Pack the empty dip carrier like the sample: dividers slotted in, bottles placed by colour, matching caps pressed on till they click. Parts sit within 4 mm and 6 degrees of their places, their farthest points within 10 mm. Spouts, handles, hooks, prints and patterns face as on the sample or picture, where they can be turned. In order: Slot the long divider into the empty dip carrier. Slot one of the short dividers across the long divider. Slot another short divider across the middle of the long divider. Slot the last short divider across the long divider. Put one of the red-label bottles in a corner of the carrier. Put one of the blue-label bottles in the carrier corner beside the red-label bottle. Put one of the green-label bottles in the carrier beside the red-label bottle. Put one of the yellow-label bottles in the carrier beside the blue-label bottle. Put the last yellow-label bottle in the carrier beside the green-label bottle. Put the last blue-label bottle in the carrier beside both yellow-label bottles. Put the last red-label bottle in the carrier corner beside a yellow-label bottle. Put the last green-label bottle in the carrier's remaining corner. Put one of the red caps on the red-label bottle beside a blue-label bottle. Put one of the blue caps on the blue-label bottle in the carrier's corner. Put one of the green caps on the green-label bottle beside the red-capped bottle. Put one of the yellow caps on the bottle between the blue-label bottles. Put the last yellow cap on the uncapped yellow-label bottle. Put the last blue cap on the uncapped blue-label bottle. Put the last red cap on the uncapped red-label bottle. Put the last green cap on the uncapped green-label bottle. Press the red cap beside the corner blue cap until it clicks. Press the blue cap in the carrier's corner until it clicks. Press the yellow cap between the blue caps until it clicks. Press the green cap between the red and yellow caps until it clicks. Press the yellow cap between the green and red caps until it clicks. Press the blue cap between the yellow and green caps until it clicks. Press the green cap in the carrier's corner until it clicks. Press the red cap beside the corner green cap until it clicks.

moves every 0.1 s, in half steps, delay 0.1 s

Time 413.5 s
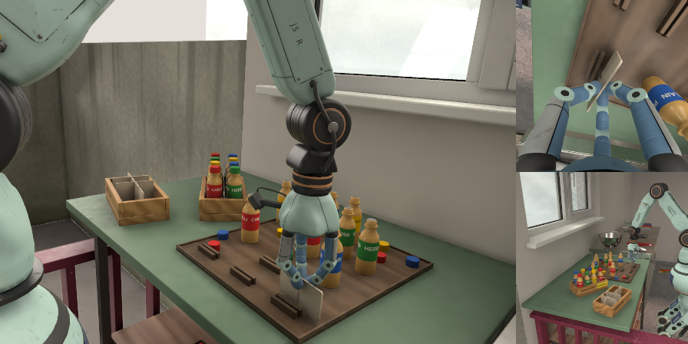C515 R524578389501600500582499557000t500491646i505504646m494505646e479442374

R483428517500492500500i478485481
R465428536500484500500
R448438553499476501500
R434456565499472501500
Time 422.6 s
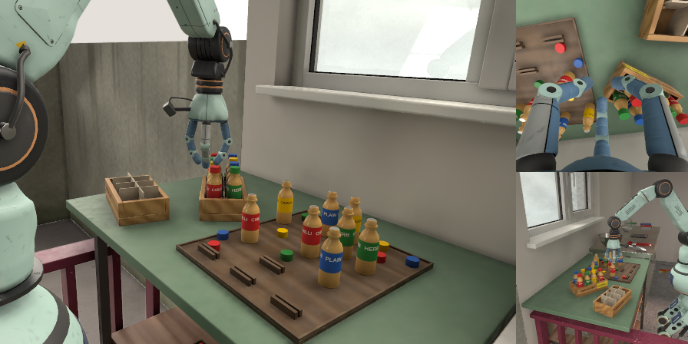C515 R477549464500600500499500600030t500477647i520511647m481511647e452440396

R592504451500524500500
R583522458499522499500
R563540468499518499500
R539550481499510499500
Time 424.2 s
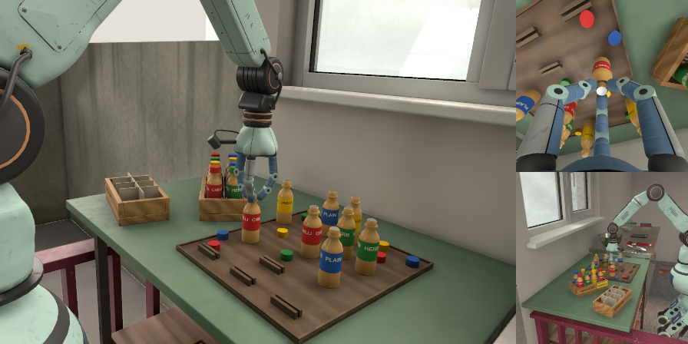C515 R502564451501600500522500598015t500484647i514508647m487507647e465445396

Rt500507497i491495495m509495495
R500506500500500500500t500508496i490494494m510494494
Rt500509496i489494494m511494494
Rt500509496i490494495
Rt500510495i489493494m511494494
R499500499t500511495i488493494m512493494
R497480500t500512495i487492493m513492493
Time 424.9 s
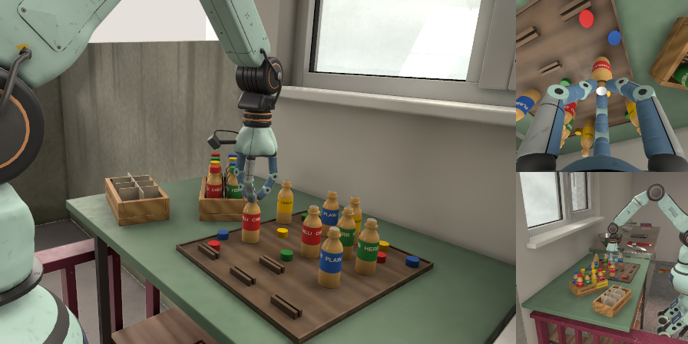C515 R502564451501600501522499598012t500485647i513507646m489506646e465445396

R493454505t500513494i486491492m514492492
R478430515i484491491m515491491
R458422527t500514493i483490490m516490490
R436432542500498500500t500515492i482489489m517489489
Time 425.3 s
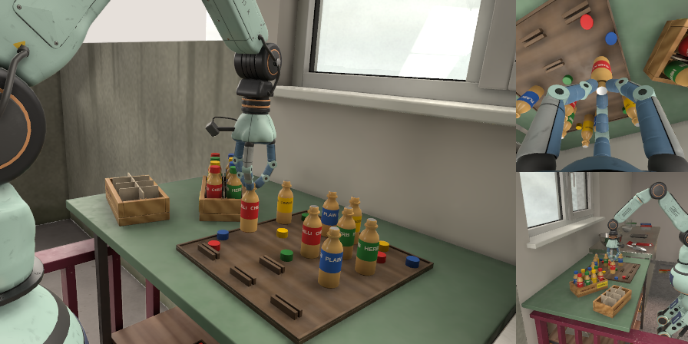C515 R500555453501600500522499598012t500485647i513507646m489507647e461442393

R419450551m518489488
R410466556499496501500
R408476558
R407482559501498501500
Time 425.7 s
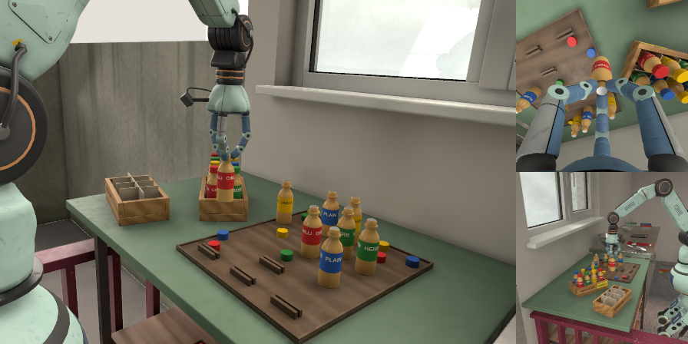C515 R484543463501600500520500598012t500485647i513507646m489507646e453439393

R407484559501498501500
R406486558500496500500
R408486558
R407484559501498501500
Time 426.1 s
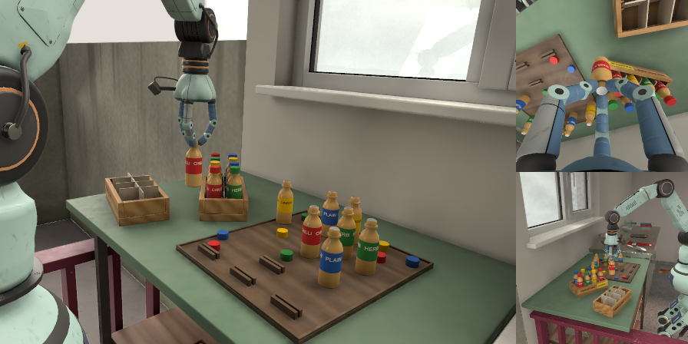C515 R463540476501600500518500598012t500485647i513507646m489507646e446440399

R406484558500498503500
R406484558500496503500
R407486559
R407486559500498500500
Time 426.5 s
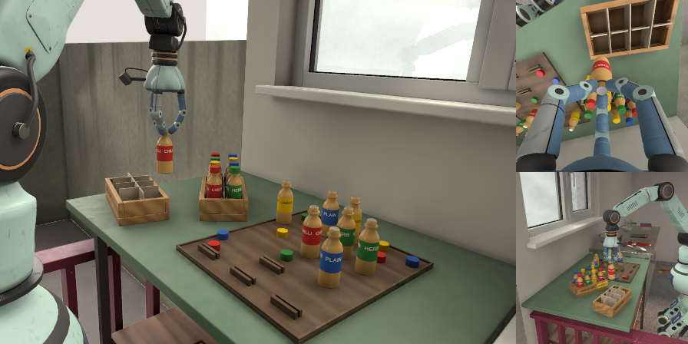C515 R443536489501600500516500599012t500485647i513507646m489507646e439445407

R407486559500498500500
R407492559501496501500t500516491i482488488m518488488
R410502556
R421522550
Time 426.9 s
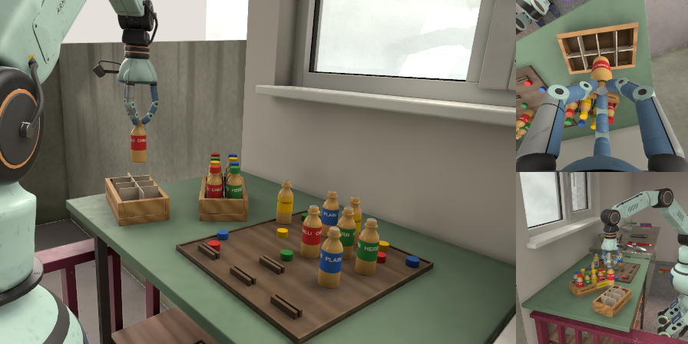C515 R420534503500600500514500599012t500485646i513507646m489507646e427457419

R434540541501498501500
R462550525
R485546511
R497528503
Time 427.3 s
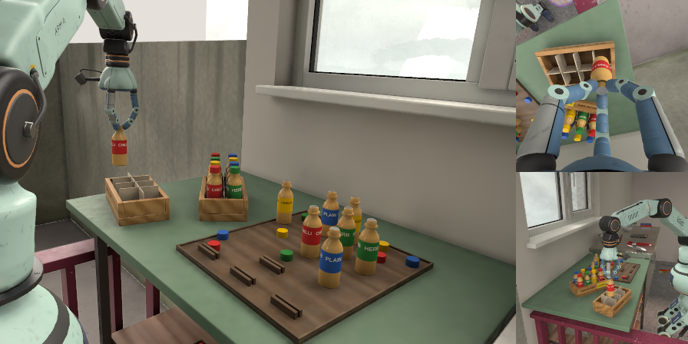C515 R409541510500600500513500599012t500485646i513507646m489507646e422466425

R500510500
hold
hold
R503508497503500500500
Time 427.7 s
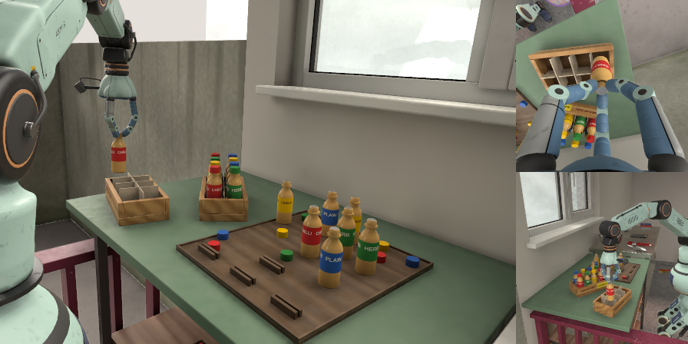C515 R408544511500600501513499599012t500485646i513507646m489507646e422467426

R505518494504502498500
R502530494
R500542497
R500556500
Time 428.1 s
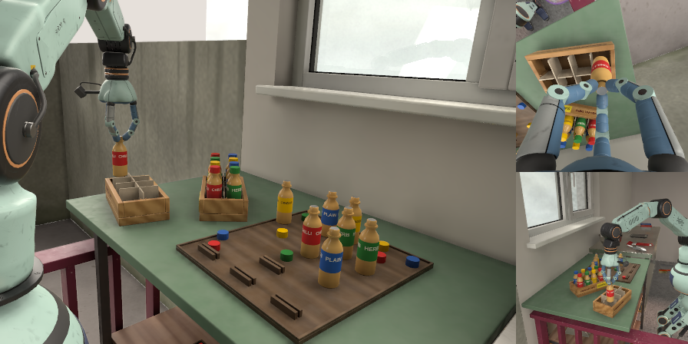C515 R409548510501600502514498599012t500485646i513507646m489507646e422466425

R500558500
R500544500
R500528500
R500514500
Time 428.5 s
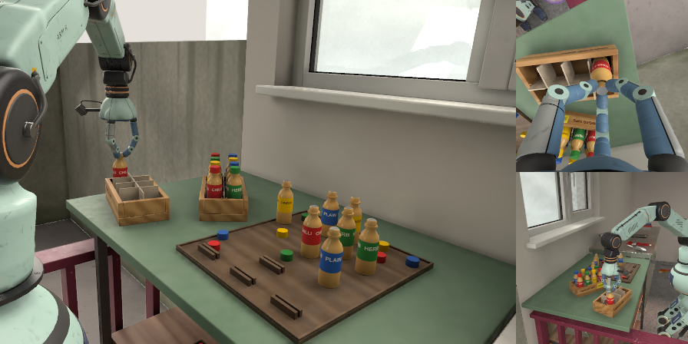C515 R409559510501600502514498599012t500485646i513507646m489507646e422470427

hold
hold
R500504500500500500500t500508496i491494495m509494495
R500502500t500500501i499500500m501500500
Rt500498500i502501500m498501500
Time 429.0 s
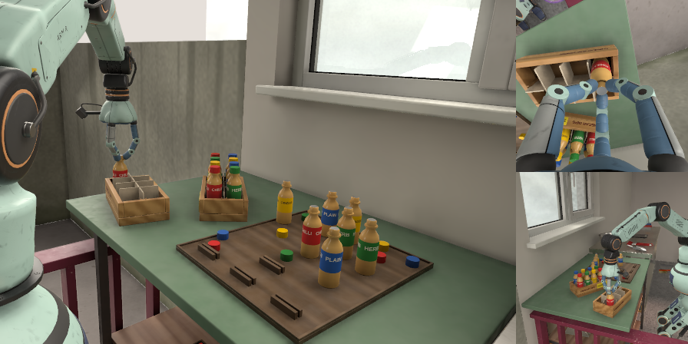C515 R409560510501600503514497599012t500485646i513507646m489506646e422470427

Rt500496500i503502500m496502500
R500500500t500493499i506504499m492505499
R500494500t500492500i507504500m491505500
R500476500t500495500i505503500m494503500
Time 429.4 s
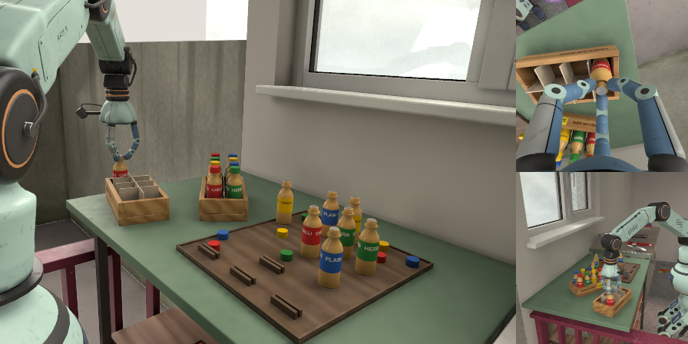C515 R409561510501600503514497599020t500481647i516509646m485509646e422470427

R501458499t500499500i502501500
R515442495500498500500
R533434490500496500500m501500500
R563444481500494500500t500501500
